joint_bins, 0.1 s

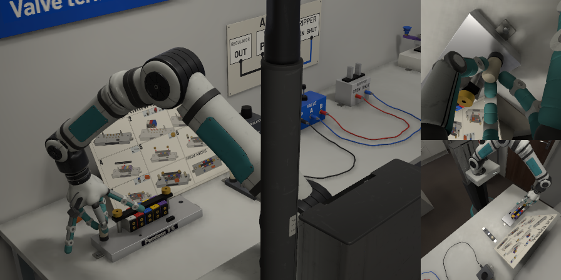R joints -16 44 86 -11 61 33, 619 117 70, -12 -21 -97, 98 -20 -7, 20, tips 0 -18 147, 103 -33 137, 11 14 146, -11 14 146, -104 -34 137. Torso joints 726. Base. Camera -527 703 935, 68 -57 -45, -66 -75 -3

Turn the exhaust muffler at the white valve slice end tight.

127 122 139 122 115 93 36 128 128 128 128 128 128 129 129 128 127 129 128 128 128 128 128 128 128 128
